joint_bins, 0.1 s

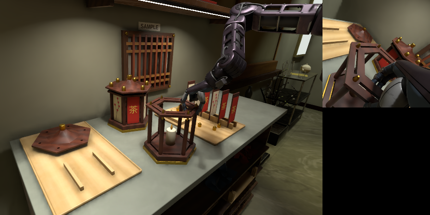R joints 95 15 -126 117 37 -72 123, 453 15 192, 4 3 -100, 100 0 4, 30, tips 12 18 104, 21 60 105, 5 60 105, -8 36 47, -18 35 43. Torso joints 852. Base. Camera 264 618 446, 42 -82 -37, -88 -48 6

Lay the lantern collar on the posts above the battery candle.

130 126 125 128 128 129 131 49 128 128 128 128 128 128 128 128 128 128 128 128 128 128 128 126 128 128 128
